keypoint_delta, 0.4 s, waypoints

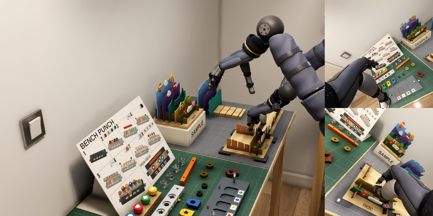R 345 835 1508, -4 100 4, -89 -5 44, 0, tips 15 37 124, 16 56 126, 7 45 62, -10 42 56, -22 41 51. L 194 498 1178, 0 100 0, 89 0 -45, 96, tips 15 12 123, 21 -106 124, 4 -106 125, -13 -107 122, -28 -104 102. Base. Camera 929, -2 43 90, 100 4 0

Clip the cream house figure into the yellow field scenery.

R499510501503499498495499502t502512496i502488496m500500500r500500500l501499501 L500500500 B500500500
